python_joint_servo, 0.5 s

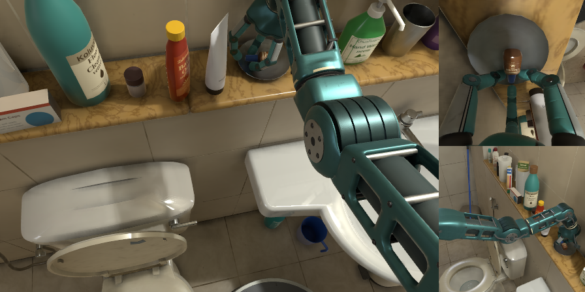R joints 47 55 47 -11 -71 -137, 513 -441 1063, 20 18 -96, -9 98 17, 27, tips 0 -21 152, 19 11 153, -19 11 152. Torso joints 811. Camera 331 34 1619, 19 -41 -89, -84 -53 6
arm.servo_j([0.825, 0.956, 0.823, -0.190, -1.245, -2.383])
arm.gripper.move(0.027)
arm.move_thumb(0.000, -0.021, 0.152)
arm.move_index(0.019, 0.011, 0.153)
arm.move_middle(-0.019, 0.011, 0.152)
torso.move(0.811)

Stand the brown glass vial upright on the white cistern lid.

arm.servo_j([0.825, 0.957, 0.826, -0.188, -1.249, -2.385])
arm.gripper.move(0.017)
arm.move_thumb(0.000, -0.016, 0.153)
arm.move_index(0.013, 0.008, 0.153)
arm.move_middle(-0.016, 0.009, 0.152)
